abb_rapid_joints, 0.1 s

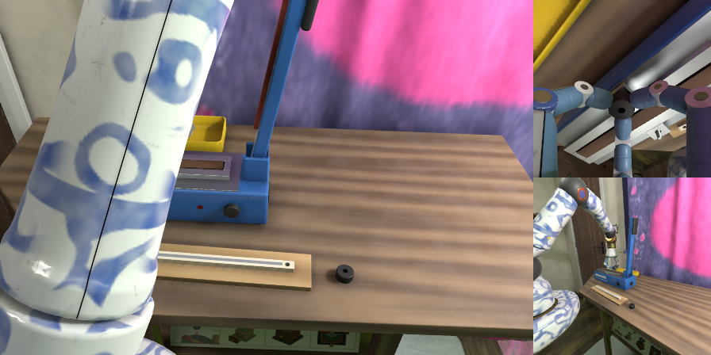R joints 24 35 51 100 -32 60 -169, 514 106 88, 1 0 -100, -89 -45 -1, 20, tips 0 -19 131, 16 8 131, -15 9 131. Torso joints 447. Base. Camera -34 -162 527, 75 12 -65, 18 -98 3
MoveAbsJ [23.8,35.4,50.8,99.6,-31.6,59.9,-168.6], vmax, fine, tool0;
g_MoveTo 20.3;
Set_thumb [0.0,-18.9,131.2];
Set_index [16.2,7.8,131.1];
Set_middle [-14.7,9.4,130.9];
Set_torso [446.8];
Set_base [0.0,0.0,0.0];

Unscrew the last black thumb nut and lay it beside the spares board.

MoveAbsJ [23.7,35.3,50.8,99.6,-31.5,60.0,-168.4], vmax, fine, tool0;
g_MoveTo 5.4;
Set_thumb [0.0,-16.2,129.7];
Set_index [11.5,6.4,128.1];
Set_middle [-11.6,6.4,128.8];
Set_base [-0.1,0.0,0.0];
